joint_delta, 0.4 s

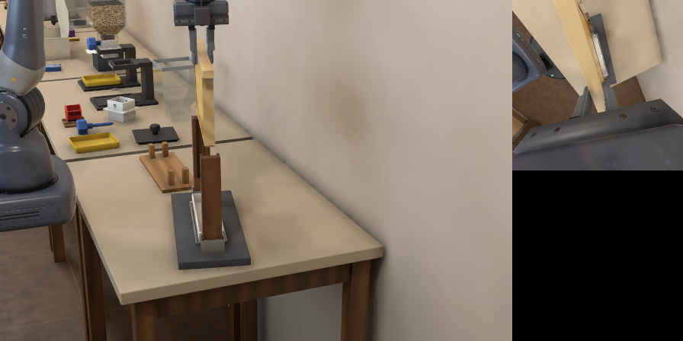R joints 24 19 68 1 93 77, 452 -170 399, 1 1 -100, 98 -18 1, 22. Torso joints 473. Base. Camera 34 -1810 777, 29 89 -35, 95 -31 -1

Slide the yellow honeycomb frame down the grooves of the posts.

R497504539493460503478 B500500500
